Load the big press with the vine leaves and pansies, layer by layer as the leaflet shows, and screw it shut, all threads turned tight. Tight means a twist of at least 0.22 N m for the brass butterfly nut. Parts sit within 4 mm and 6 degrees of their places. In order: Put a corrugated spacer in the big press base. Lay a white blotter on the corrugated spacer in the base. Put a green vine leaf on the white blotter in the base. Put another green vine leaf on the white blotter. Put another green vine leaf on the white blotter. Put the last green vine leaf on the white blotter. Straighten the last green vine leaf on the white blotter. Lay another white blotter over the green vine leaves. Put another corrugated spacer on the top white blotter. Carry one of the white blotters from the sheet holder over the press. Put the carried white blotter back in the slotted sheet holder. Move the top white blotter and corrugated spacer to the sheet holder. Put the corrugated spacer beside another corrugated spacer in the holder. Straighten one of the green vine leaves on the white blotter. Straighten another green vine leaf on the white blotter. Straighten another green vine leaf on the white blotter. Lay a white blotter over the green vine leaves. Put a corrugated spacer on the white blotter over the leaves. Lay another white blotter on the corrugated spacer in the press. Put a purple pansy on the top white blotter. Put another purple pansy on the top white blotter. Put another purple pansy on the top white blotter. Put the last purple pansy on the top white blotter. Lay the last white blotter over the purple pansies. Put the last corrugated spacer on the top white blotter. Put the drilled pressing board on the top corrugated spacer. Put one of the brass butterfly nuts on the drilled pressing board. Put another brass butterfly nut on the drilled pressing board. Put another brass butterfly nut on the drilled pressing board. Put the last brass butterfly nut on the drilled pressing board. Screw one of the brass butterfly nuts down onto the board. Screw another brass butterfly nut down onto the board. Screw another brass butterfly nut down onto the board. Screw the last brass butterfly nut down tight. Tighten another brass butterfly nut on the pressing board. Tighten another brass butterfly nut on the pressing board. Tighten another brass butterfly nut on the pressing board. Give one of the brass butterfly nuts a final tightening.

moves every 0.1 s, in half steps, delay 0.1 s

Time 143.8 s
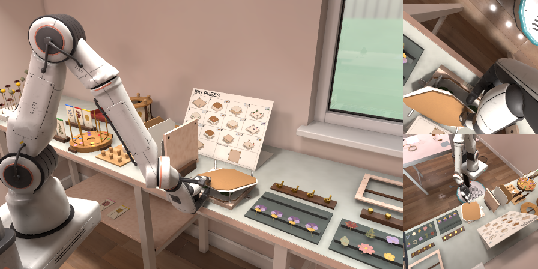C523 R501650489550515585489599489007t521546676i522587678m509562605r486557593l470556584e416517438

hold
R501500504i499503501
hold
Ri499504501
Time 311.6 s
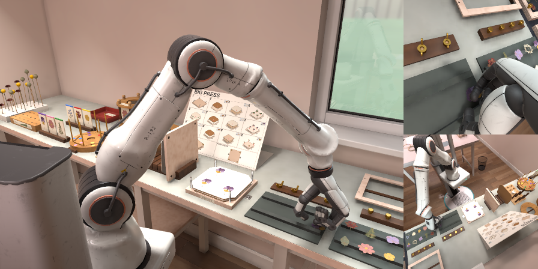C523 R580660450459591503591541494007t525546654i525588657m509562605r486557594l470556585e494528417

R501502513500530503500
R501502510500526500500i499501500
R500502508500518500500
R498502504499512501500
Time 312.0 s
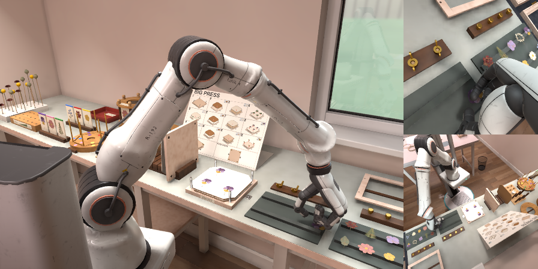C523 R580660453461591512588541475007t525546654i525588657m509562605r486557594l470556585e495529419

hold
hold
hold
R499488499500496500500
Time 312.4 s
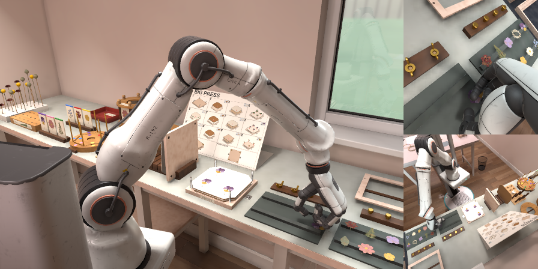C523 R581660454461591514586541470007t525546654i525588657m509562605r486557594l470556585e495529419

R501472499500490497500i499501500
R509458495502480490500i500500499
R514452489503468483500i500499499
R520446486502460479500
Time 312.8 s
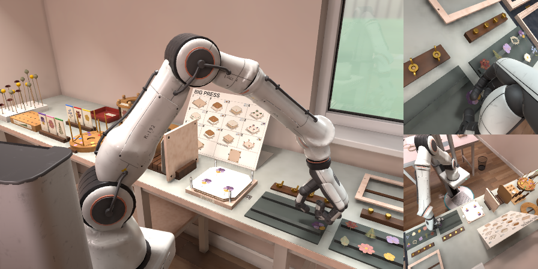C523 R582655453463592511590538477008t525546654i525589657m509562605r486557594l470556585e492527418

R520444486502460479500
R516452491502466482500
R510466490500476486500
R506482495502488493500
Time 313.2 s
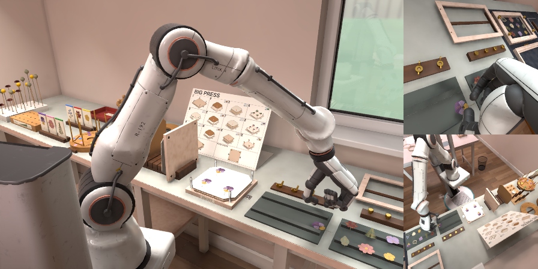C523 R587644450476597503597524505008t525546654i525588656m509562605r486557594l470556585e485522413

hold
hold
R497500500500500500500
hold
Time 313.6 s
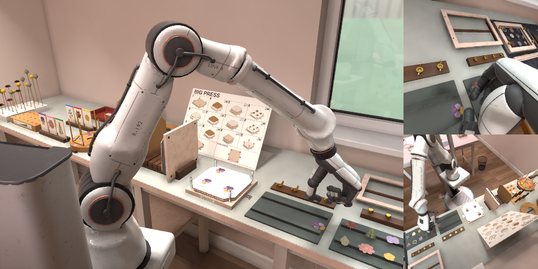C523 R588642450479598502597521510008t525546654i525588656m509562605r486557594l470556585e484521412

Rt500496506i499505507
Rt499479518i496525520
Rt499458522i495546520
Rt500447514i497547511
Rt500464504i501529501
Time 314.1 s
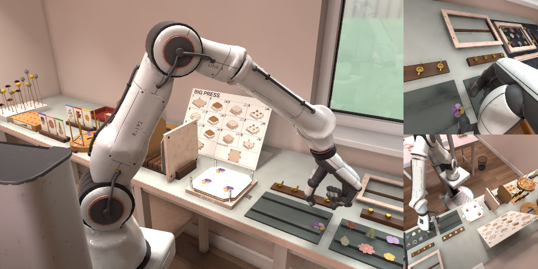C523 R588642450479598502597521510042t524525672i521614676m509562605r486557594l470556585e484521412

Rt498481498
Rt497492498i501507499
hold
hold
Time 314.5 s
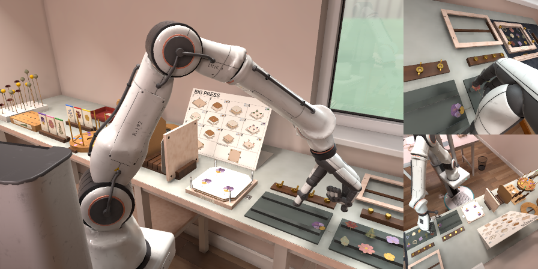C523 R588642450479598502597521510095t522487676i521644677m509562605r486557594l470556585e484521412

hold
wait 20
R497502500502490496500t500507501i500490502
R497506500503480492500t500513501i500485502
R496510501503474489500t500516501i500483501
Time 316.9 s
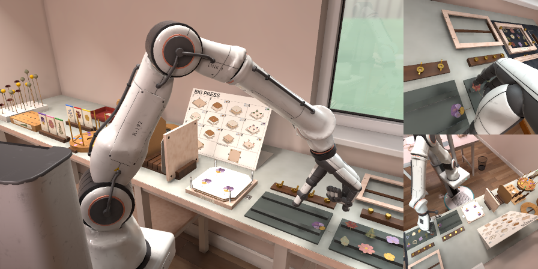C523 R588643450480598502597520513097t521486676i521646677m509562605r486557594l470556585e484521412

R494512500503470486500t500513500i500487500
R493512501502470484500t500513500i500488500
R494510500502474484500t500514500i500486500
R497508500503480486500t500514500i500487500
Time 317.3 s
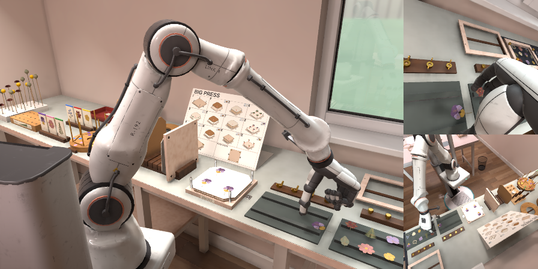C523 R588646450489599500593511534068t521504676i521626678m509562605r486557594l470556585e483520411

R497508500502482487500t500512500i500488500
R494508500502484490500t500510500i500488500
R496506501502486490500t500510500i500488500
Rt500509500i500488500
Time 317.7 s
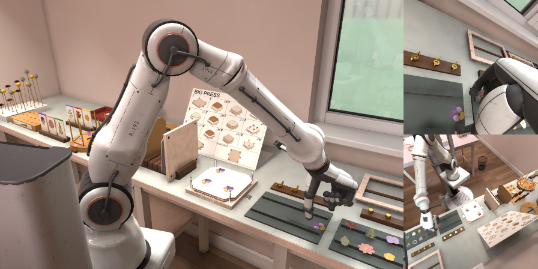C523 R588648450498600499588502547044t521520677i521609678m509562605r486557594l470556585e482520409

Rt500509500i500489500
Rt500510500i500489500
Rt500510500i500488500
Rt500511500i501489500
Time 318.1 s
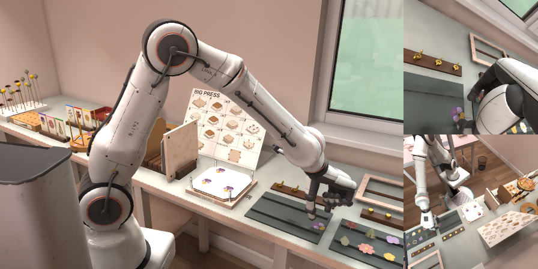C523 R588648450501600500586500550026t521532677i522595678m509562605r486557594l470556585e482520409

Rt500510500i500495500
Rt500511500i500496500
Rt500502499i500495499l500500499
Rt500499500i500499500
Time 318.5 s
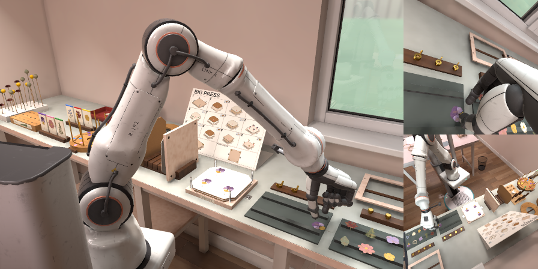C523 R588648450500600500587500550008t522544677i522586678m509562605r486557594l470556585e482520409

Rt500502500l501500500
Rt500509498i501493498m500500498r499500498l501500499
Rt500501500i500501500m500500501r499500500l501500500
Rt500502500i500500501m500500501
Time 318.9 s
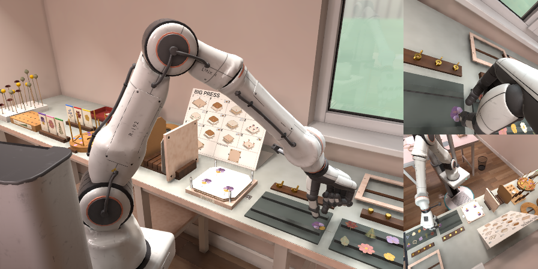C523 R588648450500600500587500550003t522548676i523582678m509562605r486557594l470556584e482520409

Rt500503500i500498500m500500499r500500499l500500499
Rt500499501i500500501m499500500r500500501l500500501
Rt500501501i500501500
Rm500500501r500500501
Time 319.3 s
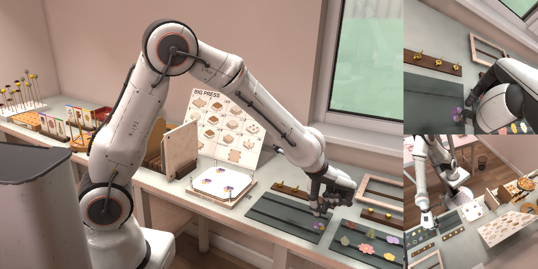C523 R588648450500600500587500550000t522551676i523580678m509562605r486557593l470556584e482520409

Rt500501500
hold
hold
Rt500498500i500502500
hold
hold
Ri499501500
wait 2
R497514497500498497500
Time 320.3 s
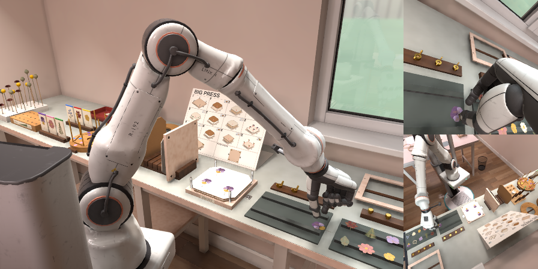C523 R588648450500600500587500550003t521549677i522584678m509562606r486557594l470556585e482520409

R497528497502498496500
R494532497503498497500
R497524497503498497500
R497522497
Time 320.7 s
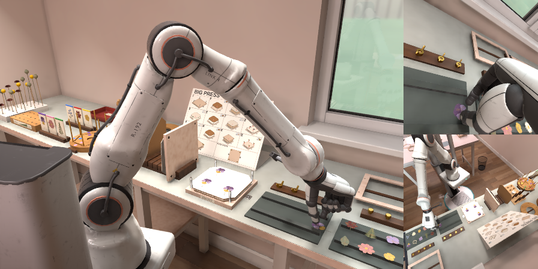C523 R587654449502600501586498551003t521549677i522584678m509562606r486557594l470556585e485521409

R499516499501500499500
R499506501
hold
hold
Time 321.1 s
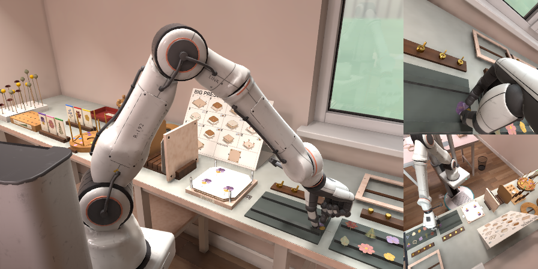C523 R588657449503600502586497552003t521549677i522584678m509562606r486557594l470556585e487522409

hold
R497500500
hold
hold
hold
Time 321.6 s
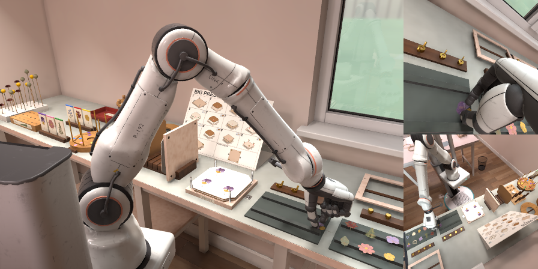C523 R587657449503600502586497552003t521549677i522584678m509562606r486557594l470556585e487522410

R499500499
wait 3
R499500501
hold
hold
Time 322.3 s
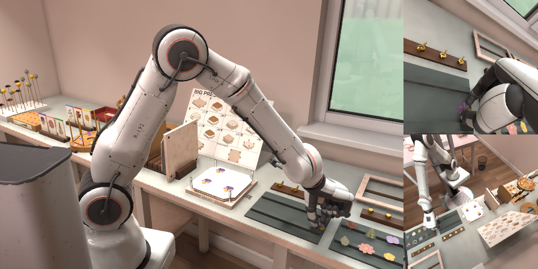C523 R587658449503600502586497552003t521549677i522584678m509562606r486557594l470556585e487522410

hold
hold
hold
R497502500
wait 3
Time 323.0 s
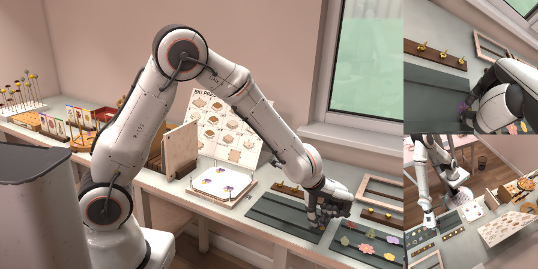C523 R587658449503600502586497552002t521549676i522584678m509562606r486557594l470556585e487522410

Rt500505500i500496500
R497500500
Ri500495500
Ri501495500
Rt501501500i501494500
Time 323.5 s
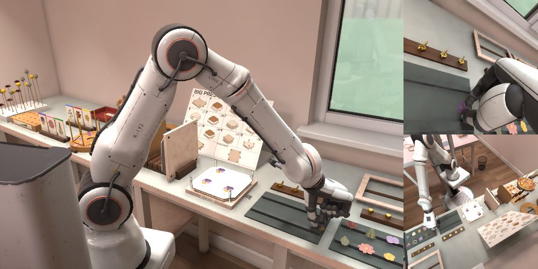C523 R587658449503600502586497552000t521551677i523581678m509562605r486557594l470556585e487522409

Ri501493500
Rt501505498i501496498m500500499r500500499l501500499
Rt501506498i501496498m500500496r500501496l501500497
Rm500500495r500500496l501500496
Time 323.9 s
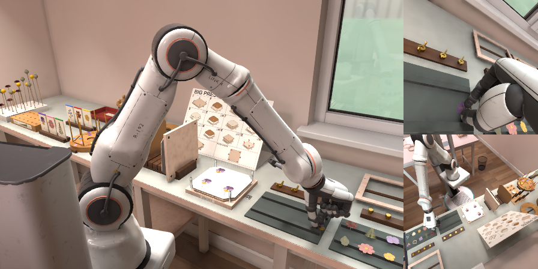C523 R587658449503600502586496551000t521551677i523576679m509562605r486557594l470556585e487522409

Rr500500496
Rt500502500m500500497r500501497l500501497
hold
R499498499m500500498r500501498
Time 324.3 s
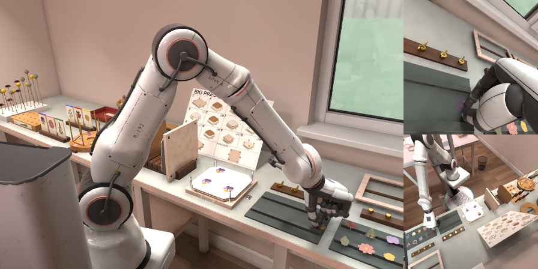C523 R587658449503600502586497552000t522555676i524574677m509562600r486558589l470556580e487522410

R499496499
R497494500t500502500
R499492501
R499492501i500499500
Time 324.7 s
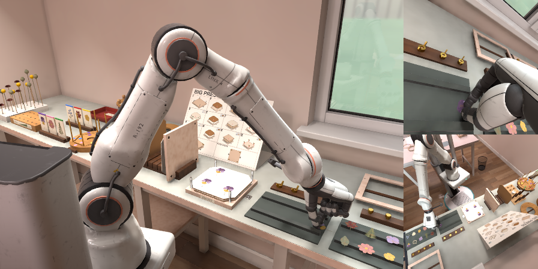C523 R587657449503600502586497552000t522556676i524575678m509562598r486558587l470557579e487522409

R500490500t500502499
R499490499
R499488499i500498499
R497490500
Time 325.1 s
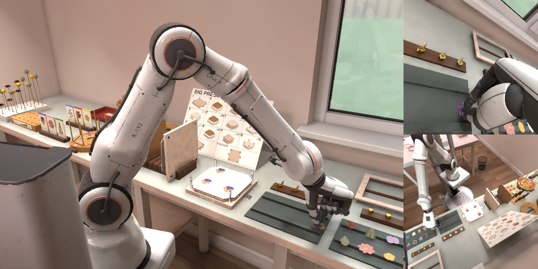C523 R587656449503600502586497552000t522556676i524575678m509562598r486558587l470557579e486521409

hold
hold
R497498500
hold
R499498499499498499500t500503501i500499501m500500507r500499506l500499505
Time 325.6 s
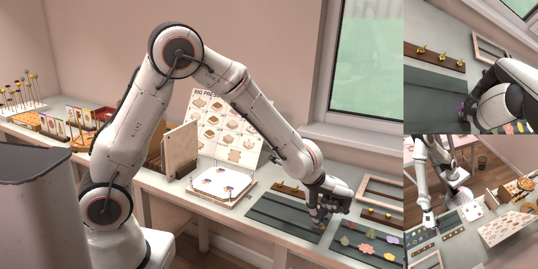C523 R587655449503600502586497552000t522556676i524575677m509562598r486558587l470557579e485521409

R499500499499488499500
R497500500501474499500t500504500
R497498497501462499500t500504498i501495498m500500501r500501500l501500500
R496498496503456497500t500504499i501495499m500500497r500501498l501500498
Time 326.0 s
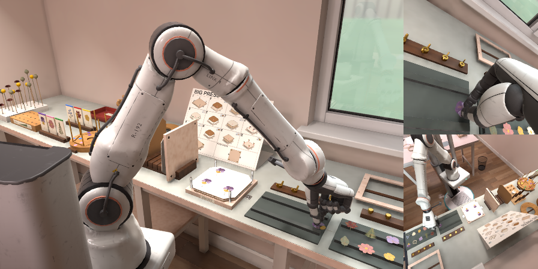C523 R587655449503600502580496560000t521557677i523576679m509562605r486557593l469556584e486521408

R497498497503472500500t500504499i501495499m500500496r500501497l501500497
R499500499501490501500m500500496r500500496l500501497
Rt500504499i500497499r500500498
Rt500504499i500498499m500500501r499500500l500500501
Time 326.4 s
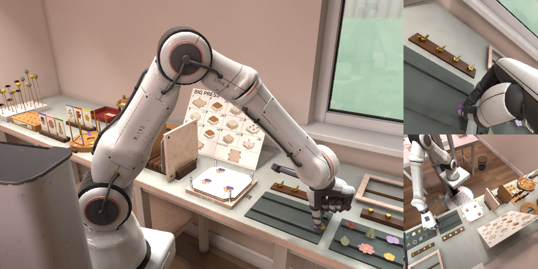C523 R587655449503600503566495575000t521557677i524574679m509562601r486558590l470556581e489523406

R497498500500500500500m500500502r500500502
Rt500503499i500501500m500500503r500500503l501499503
Rm500500503
Rr500500502
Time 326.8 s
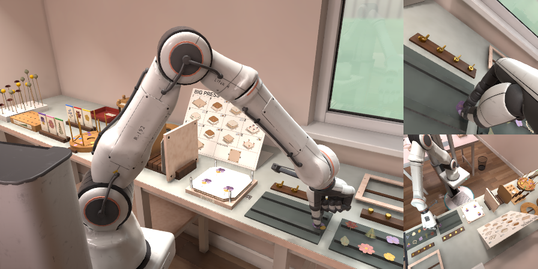C523 R586655449503600503566495575000t521555678i524572678m509562603r486558591l470556582e489523406

Rl500500501
Rt500504499i500503501m500500501
Rl500500501
Rt500503499r500500501
Rt500504499i500499500
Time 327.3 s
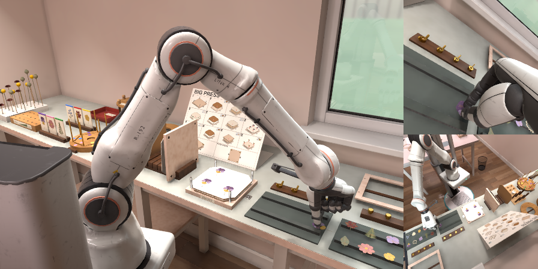C523 R586655449503600503566495575000t521556677i524575679m509562605r486558593l470555584e489523406

Rm500500499r500499500
Ri500498499r500500499l500500499
Rt500504499
Ri500497499m500500499r500500498l500500498
Rt501505499i501496499m500500497r500500497l501501498
